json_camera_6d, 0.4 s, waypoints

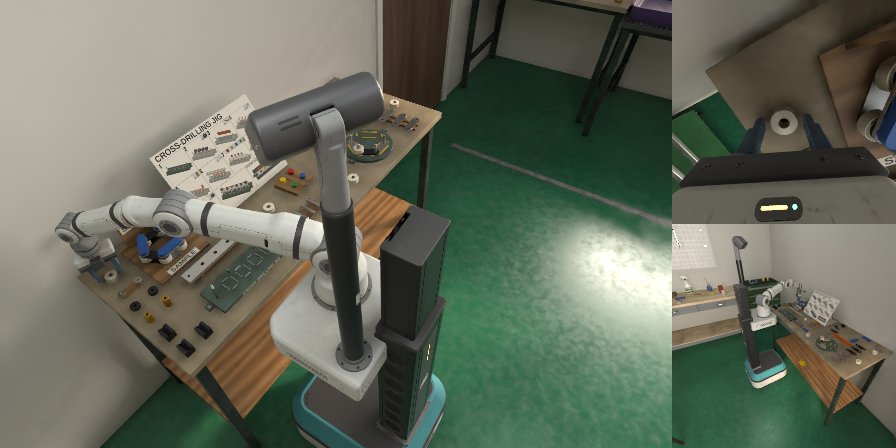R -715 157 1428, 8 66 75, 84 -45 30, 54. Base. Camera 1136, -8 -66 -75
{"arm": {"position": [-0.715, 0.157, 1.428], "rotation": [-0.534, -0.609, 0.586, 0.842, -0.446, 0.304], "gripper": 0.054}, "base": [0.000, 0.000, 0.000]}

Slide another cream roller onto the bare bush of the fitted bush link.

{"arm": {"position": [-0.714, 0.163, 1.434], "rotation": [-0.535, -0.609, 0.586, 0.842, -0.446, 0.304], "gripper": 0.054}, "base": [0.000, 0.000, 0.000]}
